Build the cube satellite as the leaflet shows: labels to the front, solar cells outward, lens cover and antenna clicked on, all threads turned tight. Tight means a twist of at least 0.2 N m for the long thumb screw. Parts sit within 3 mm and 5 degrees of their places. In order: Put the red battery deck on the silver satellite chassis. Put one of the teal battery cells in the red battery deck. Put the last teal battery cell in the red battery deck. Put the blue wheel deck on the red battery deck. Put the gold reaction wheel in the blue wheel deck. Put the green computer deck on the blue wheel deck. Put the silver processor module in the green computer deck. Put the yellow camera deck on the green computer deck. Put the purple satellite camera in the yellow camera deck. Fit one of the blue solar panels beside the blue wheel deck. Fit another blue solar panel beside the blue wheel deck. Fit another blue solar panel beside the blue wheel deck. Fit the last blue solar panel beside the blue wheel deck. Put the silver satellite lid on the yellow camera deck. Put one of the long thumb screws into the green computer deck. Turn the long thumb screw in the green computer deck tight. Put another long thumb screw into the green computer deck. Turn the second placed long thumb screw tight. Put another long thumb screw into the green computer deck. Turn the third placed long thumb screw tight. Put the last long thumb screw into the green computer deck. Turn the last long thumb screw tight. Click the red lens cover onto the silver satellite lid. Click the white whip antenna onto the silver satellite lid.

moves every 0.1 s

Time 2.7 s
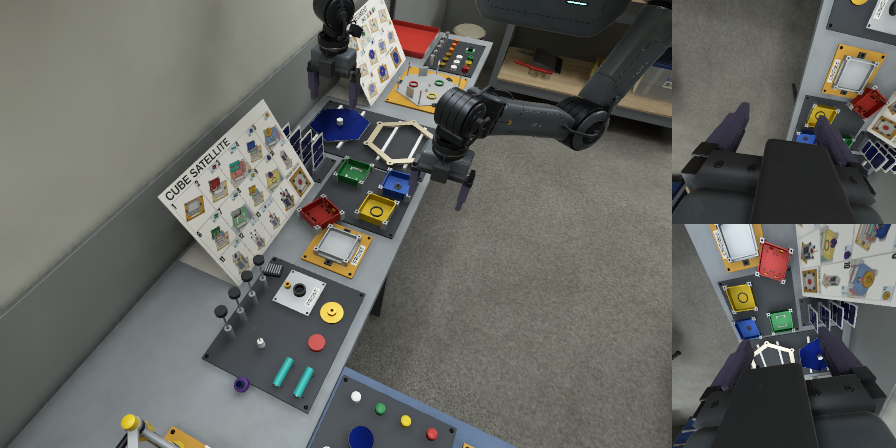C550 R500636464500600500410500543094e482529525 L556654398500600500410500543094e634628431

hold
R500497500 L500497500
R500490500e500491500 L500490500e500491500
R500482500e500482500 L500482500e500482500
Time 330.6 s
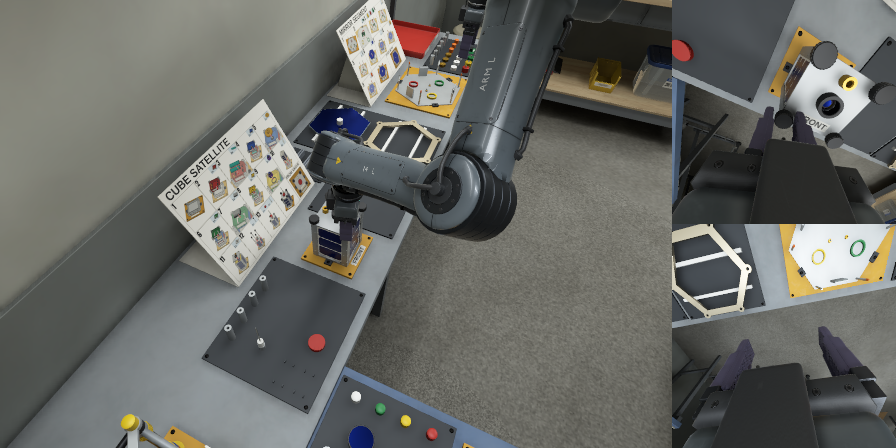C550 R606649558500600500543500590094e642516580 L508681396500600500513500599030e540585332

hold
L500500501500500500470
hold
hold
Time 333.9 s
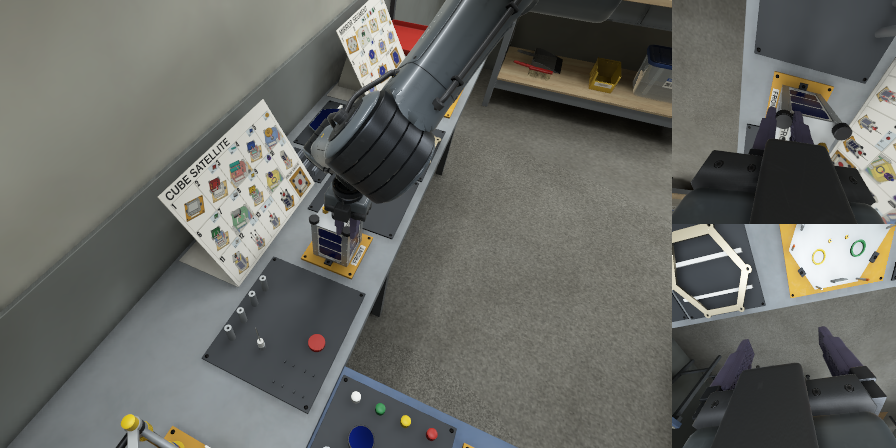C550 R606649558500600500543500590094e642516580 L508681396500600500411500546023e513567334

L500499500500530500507
L500499500500510500500
hold
hold
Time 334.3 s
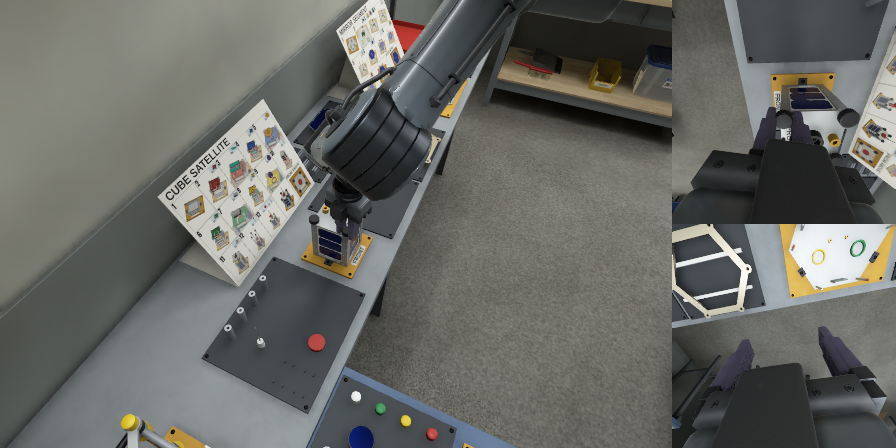C550 R606649558500600500543500590094e642516580 L508681396500600500421500561023e512567334

hold
hold
hold
L500500500500496500500
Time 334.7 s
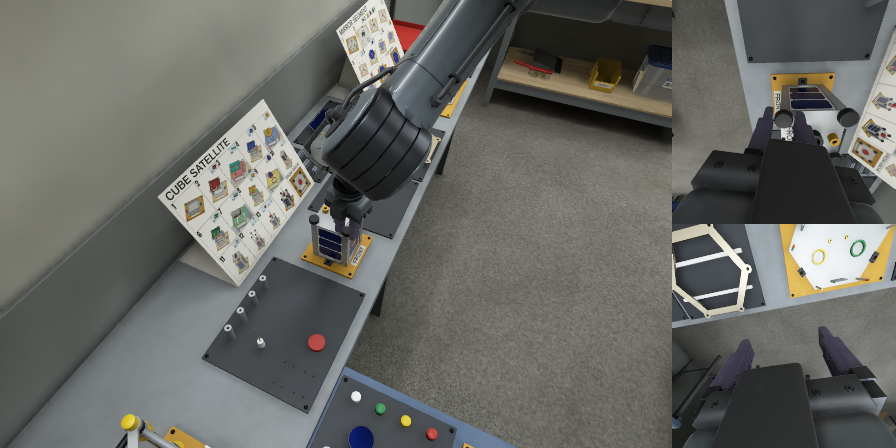C550 R606649558500600500543500590094e642516580 L508680396500600500420500560030e512567334

L500500500500478500500
L500500500500458500500
L500501500500449500500
L500500500500448500500
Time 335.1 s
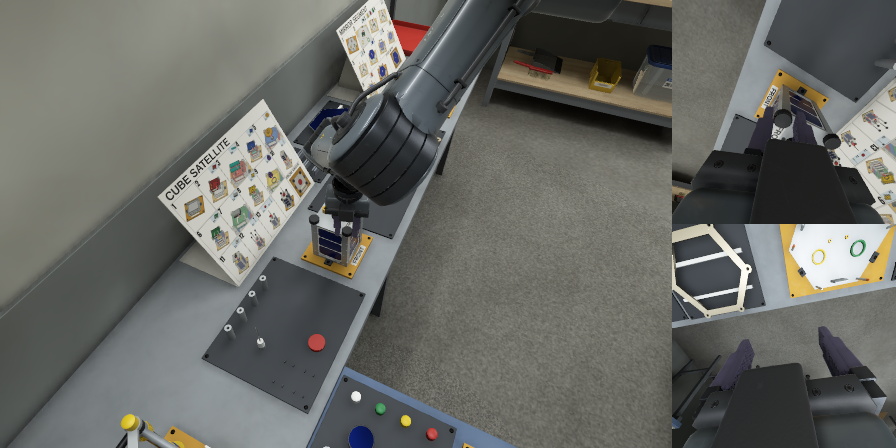C550 R606649558500600500543500590094e642516580 L508681396500600500400500501030e513568333

L501500500500448500500
L500500500500448500500
L500500500500448500500
L500500500500448500500
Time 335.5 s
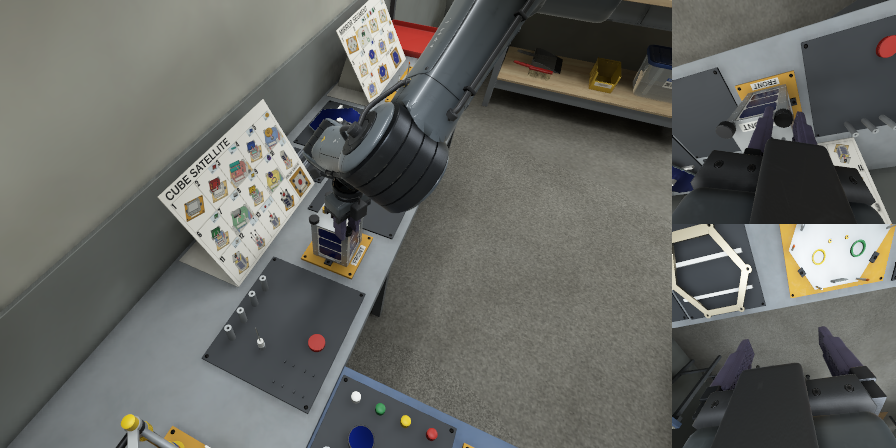C550 R606649558500600500543500590094e642516580 L508680396500600500430500429030e516570332

L500500500500448500500
L500500500500448500500
L500500500500448500500
L501500500500448500500
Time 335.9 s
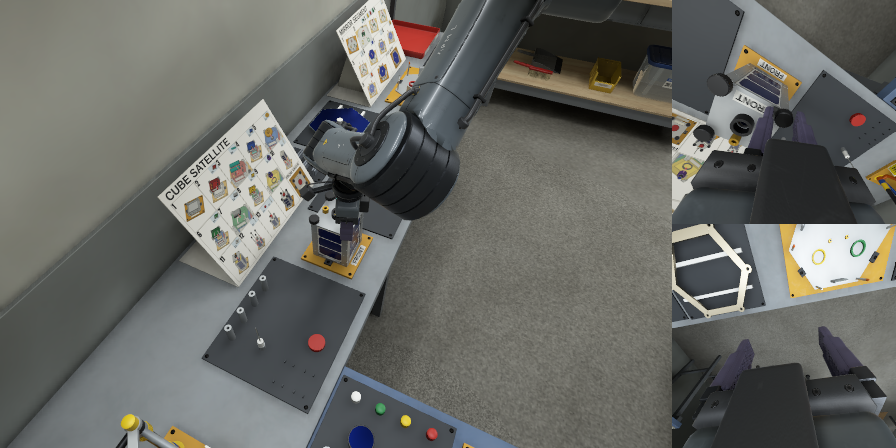C550 R606649558500600500543500590094e642516580 L508680396500600500503500400030e520572331

L500500500500448500500
L500500500500448500500
L500500500500448500500
L500500500500449500500
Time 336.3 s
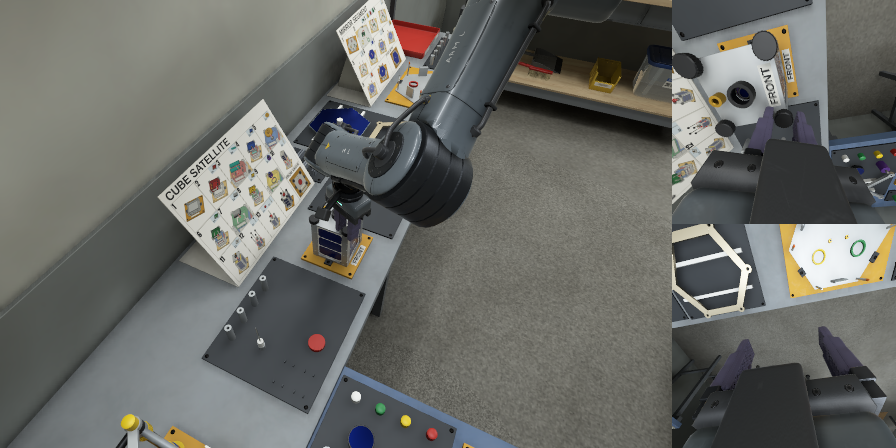C550 R606649558500600500543500590094e642516580 L508680396500600500574500433030e524574331

L500500500500448500500
L500500500500448500500
L500501500500448499500
L500501500500448499500
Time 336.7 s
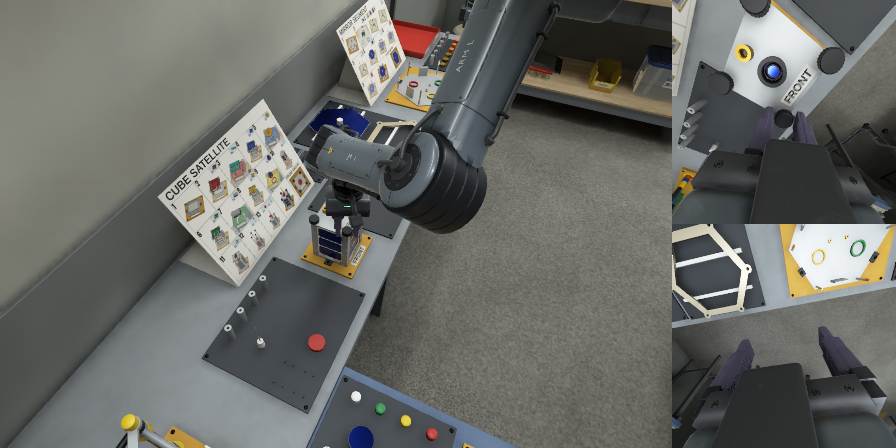C550 R606649558500600500543500590094e642516580 L508681396500600500600500507030e528578330

L500500500499448500500
L500500500499448500500e510507501
L500500501500448500500
L500500500500448500500
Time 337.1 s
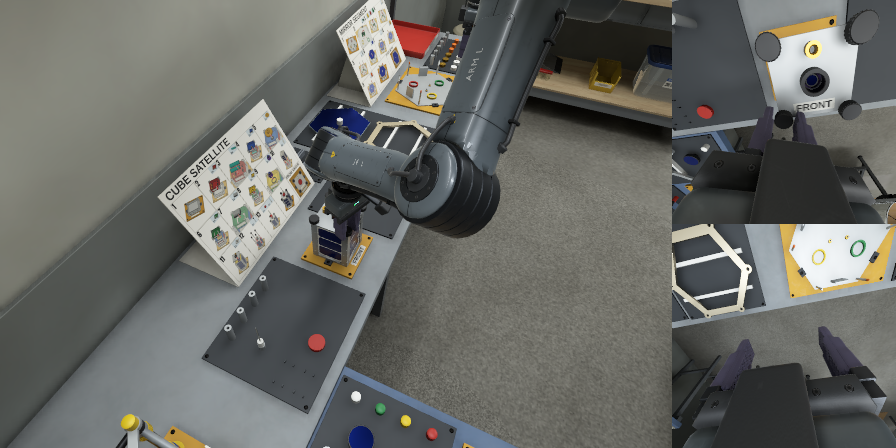C550 R606649558500600500543500590094e642516580 L508681396500600500564500576030e533581331

L501500500500448500500
L500500500500452500500
L500500499500471500500
L500500500500490500500
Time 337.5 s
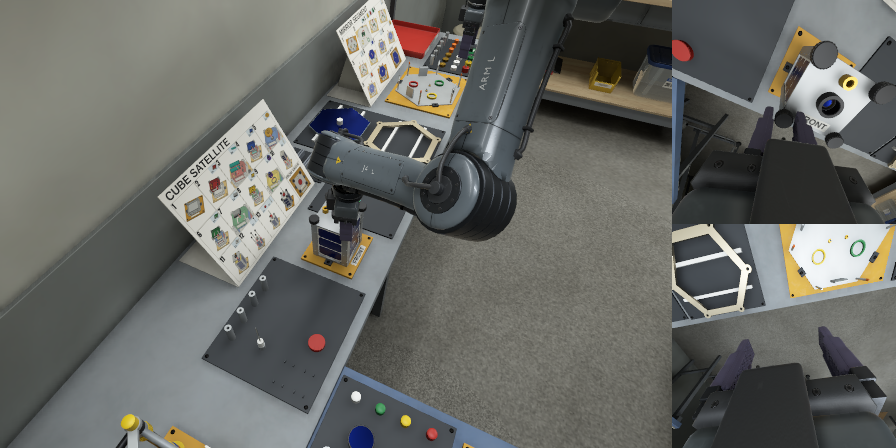C550 R606649558500600500543500590094e642516580 L508681396500600500514500599030e540585332

hold
L499500501500500500470
L500500500
hold
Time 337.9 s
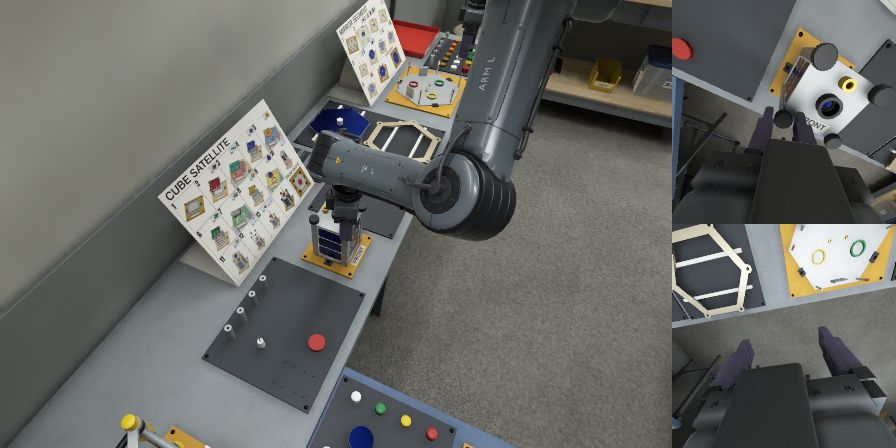C550 R606649558500600500543500590094e642516580 L508681396500600500513500599027e540585332

hold
hold
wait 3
L500500500500522500500
L500500500500544500500
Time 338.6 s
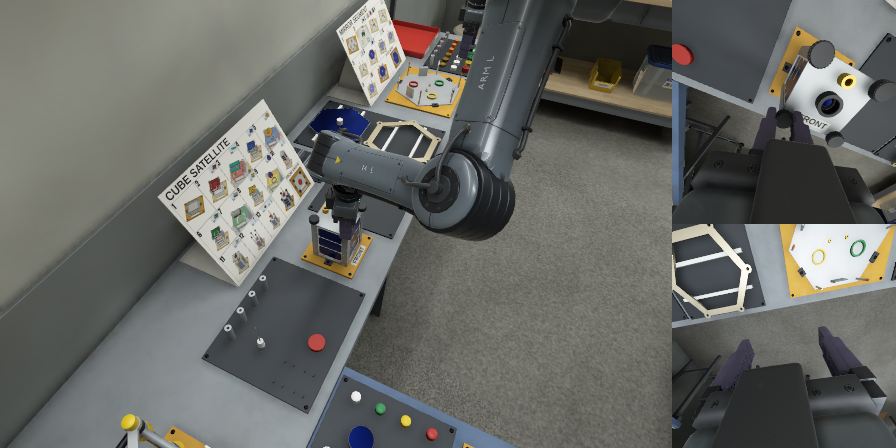C550 R606649558500600500543500590094e642516580 L508681396500600500527500596023e538584332

L500500500500551500500
L500500500500551500500
L500500500500551500500
L500500500500551500500
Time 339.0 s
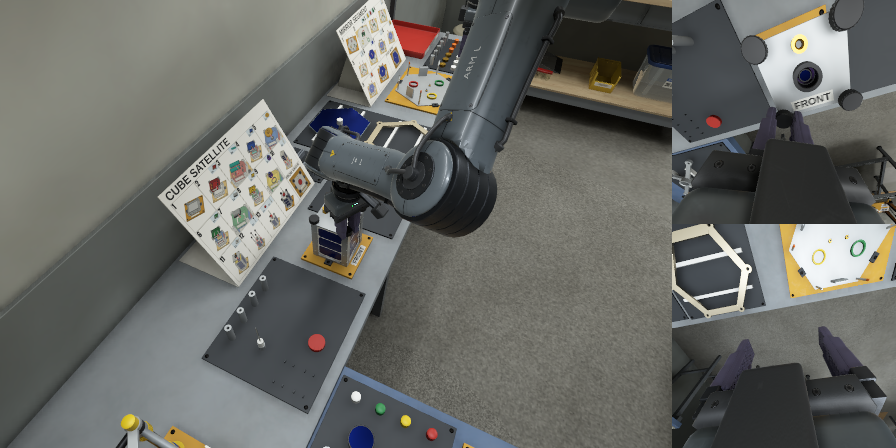C550 R606649558500600500543500590094e642516580 L508681396500600500587500549023e531580331

L500500500500551500500
L500500500500551500500
L500500500500551500500
L500500500500551500500
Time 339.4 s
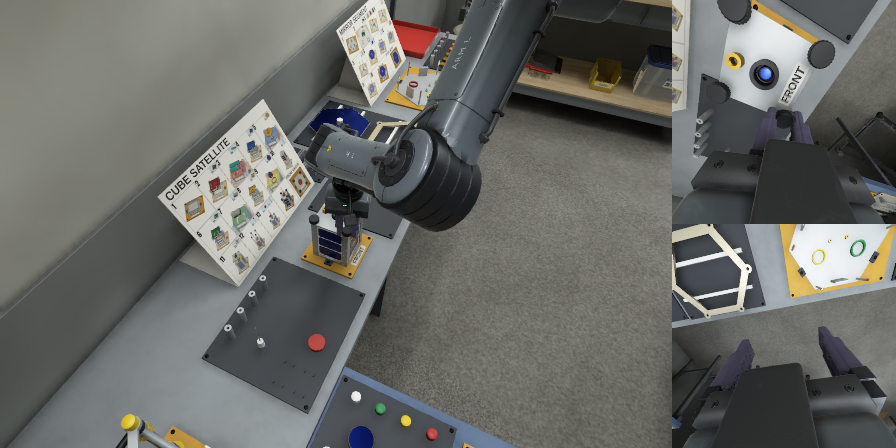C550 R606649558500600500543500590094e642516580 L508681396500600500596500473023e526577331

L499500500500551500500
L499500500500551500500
L499500500500551500500
L499500500500551500500
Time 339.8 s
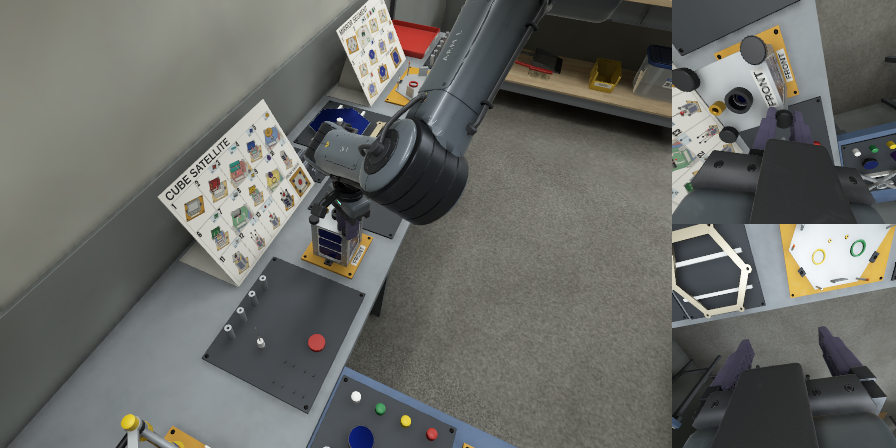C550 R606649558500600500543500590094e642516580 L508681396500600500548500412023e522574331

L499500500500552500500
L499500500500551500500
L499500500500551500500
L499500500500551500500
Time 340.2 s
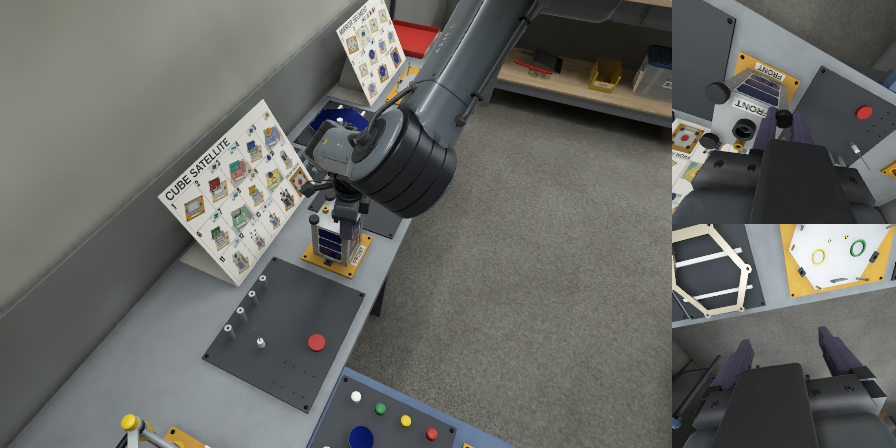C550 R606649558500600500543500590094e642516580 L508681396500600500472500404023e518571332

L499500500500551500500
L499500500500548499500
L499500500500530499500
L499500500500510500500
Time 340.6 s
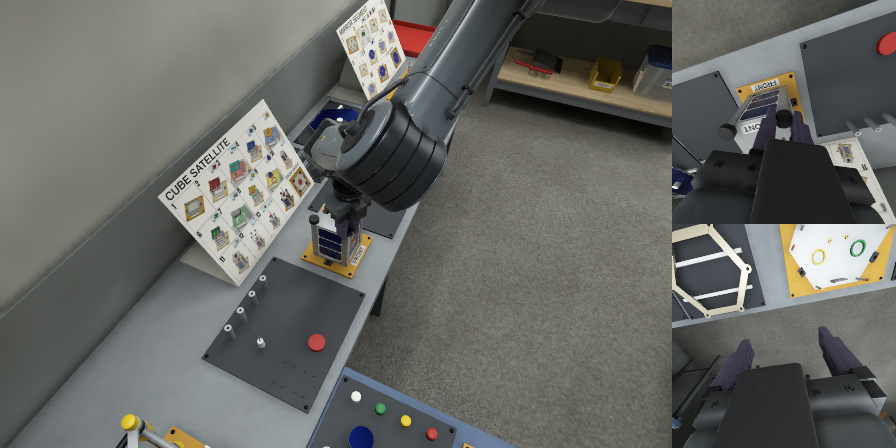C550 R606649558500600500543500590094e642516580 L508681396501600500420500440023e516570333

hold
hold
L499500500500518500500
L499500500500536500500
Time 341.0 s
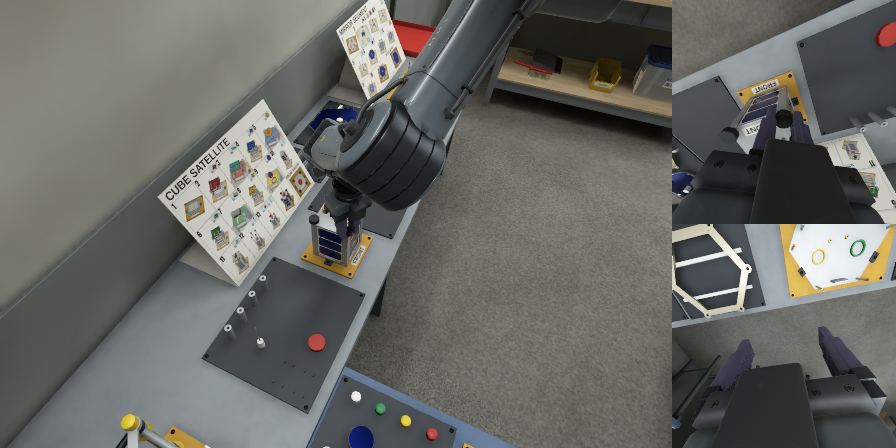C550 R606649558500600500543500590094e642516580 L508681396501600500413500451023e515569333

L499500500500541500500
L500500500501542500500
L500500500501542500500
L500500499500542500500
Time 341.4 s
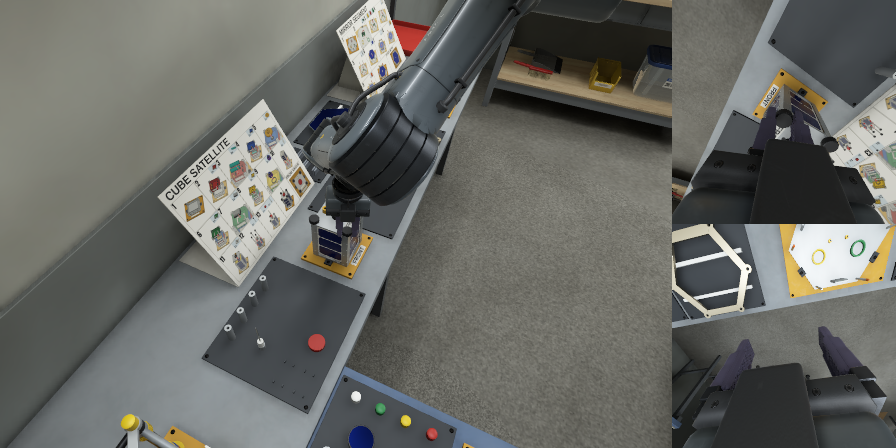C550 R606649558500600500543500590094e642516580 L508681396500600500401500511024e513568333

L499500500500543500500
L499499500500539500510
L499499500500525500506
hold
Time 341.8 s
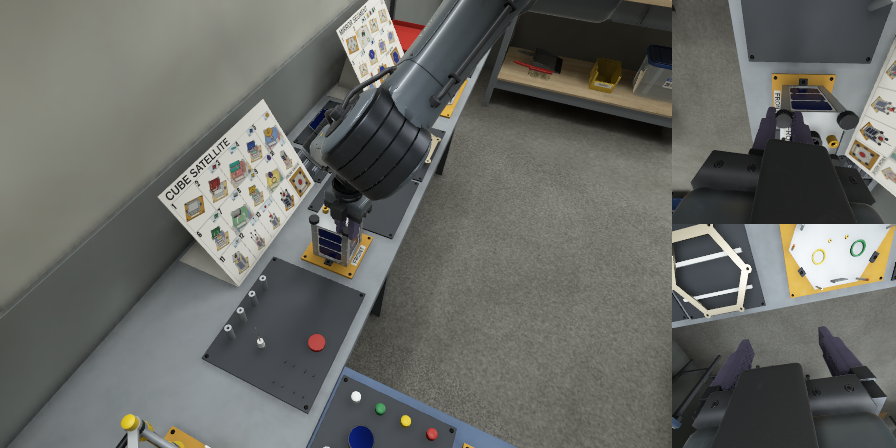C550 R606649558500600500543500590094e642516580 L508681396501600500419501559024e511567334

hold
L500500500
hold
hold
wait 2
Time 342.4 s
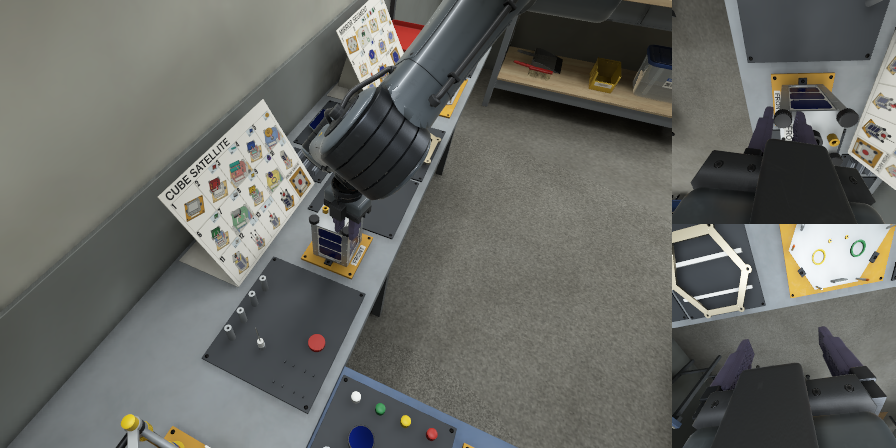C550 R606649558500600500543500590094e642516580 L508681396500600500420500560030e511567334

L501496500500477500500
L501492500500454500500
L500492499500446500500
L500493500500445500500
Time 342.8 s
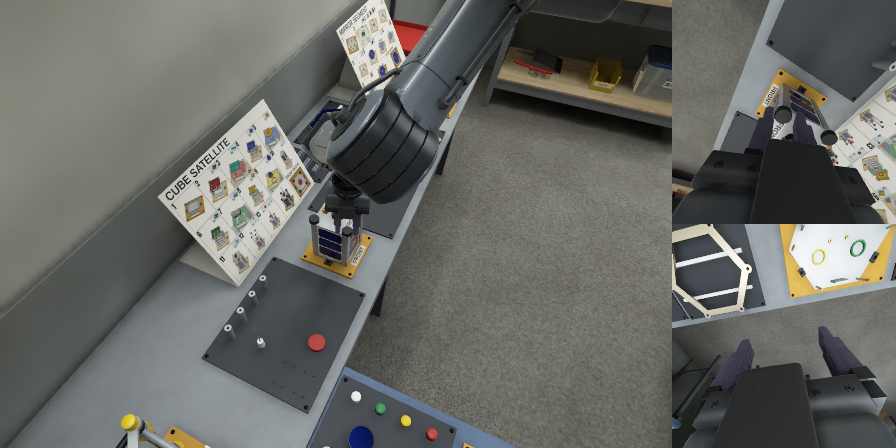C550 R606649558500600500543500590094e642516580 L508678396500600500400500498030e513566332

L500495500499446500500
L500496500499446500500
L500496501500446500500
L500497500500446500500
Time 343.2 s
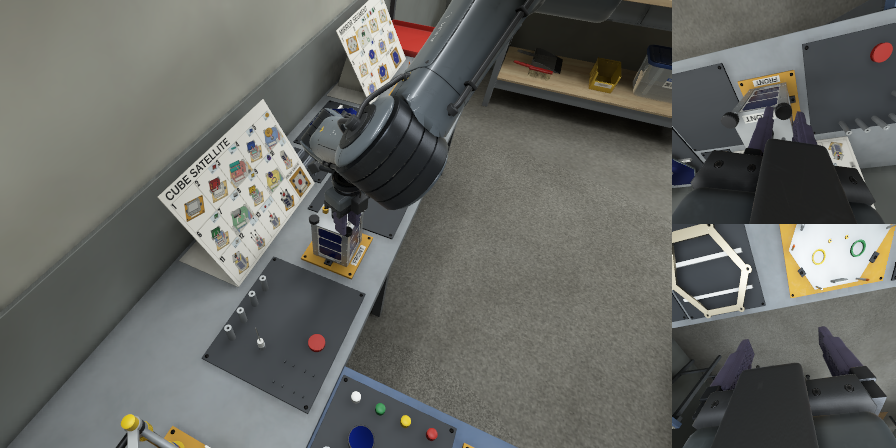C550 R606649558500600500543500590094e642516580 L508676396500600500434500425030e516567331

L500498500500446500500
L501498500500446500500
L500498500500446500500
L499499498499447500505
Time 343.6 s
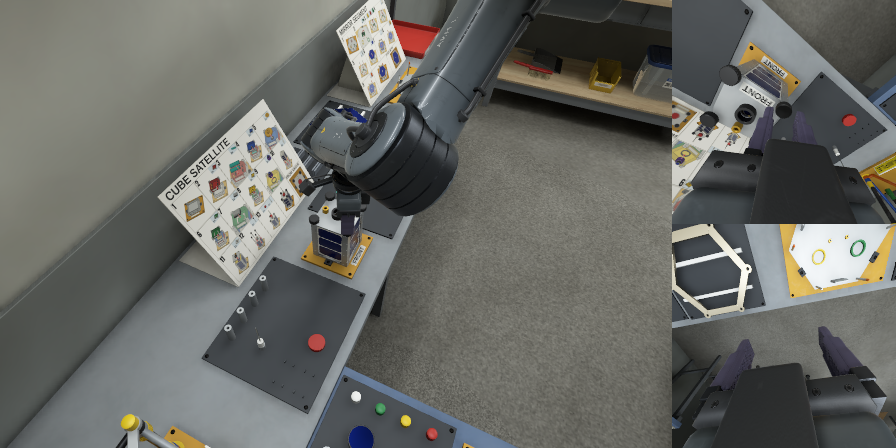C550 R606649558500600500543500590094e642516580 L508675396500600500511500401030e518569330

L495503484499457500500
L490507468500467500510
L487514457500469500500
L486523456500468500505
